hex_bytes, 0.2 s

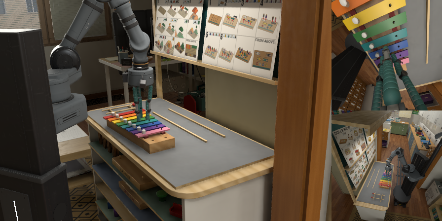R -117 480 1427, -3 100 1, 62 1 78, 29. Base. Camera 586, -1 31 95, 100 4 0

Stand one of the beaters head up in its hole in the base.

98499981281F83963AC6D800800800
